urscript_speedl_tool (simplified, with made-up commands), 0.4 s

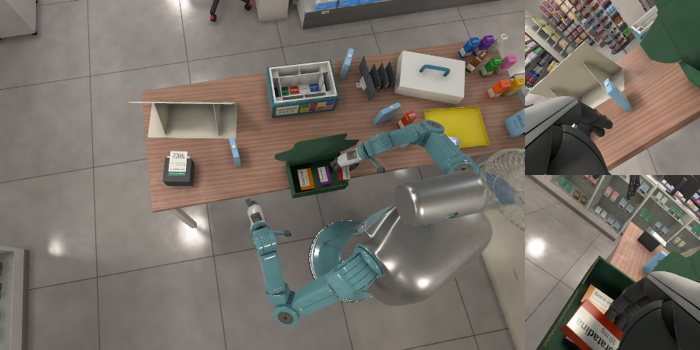R 341 1340 441, 7 100 -6, -100 6 -4, 38, tips 15 19 124, 21 72 126, 4 72 126. L -18 1297 233, -2 100 8, 37 8 -92, 96, tips 15 12 123, 21 -106 124, 4 -106 125. Base. Camera 2278, 0 96 30, 100 0 0

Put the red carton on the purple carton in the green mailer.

right: speedl(in_tool([0.009, 0.111, 0.064, -0.11, -0.14, -0.31]), a=5)
right: rq_move(194)
right: set_thumb([0.000, 0.000, 0.000])
right: set_index([0.000, 0.000, 0.000])
right: set_middle([0.000, 0.000, 0.000])
left: speedl(in_tool([0.000, 0.000, 0.000, 0.00, 0.00, 0.00]), a=5)
left: rq_move(0)
left: set_thumb([0.000, 0.000, 0.000])
left: set_index([0.000, 0.000, 0.000])
left: set_middle([0.000, 0.000, 0.000])
set_base([0.000, 0.000, 0.000])
